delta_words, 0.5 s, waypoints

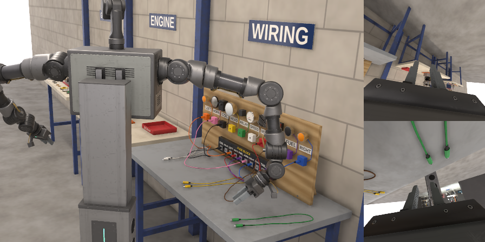R 249 778 1560, -73 68 -1, 0 -1 -100, 30. L -703 727 2089, 27 71 66, -92 0 38, 30. Base. Camera 865, 1 27 96, 100 -3 0

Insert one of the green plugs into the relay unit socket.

R right 14 down 35 near 75 tipaway 1 ccw 13 tipright 7 L right 0 B500500500
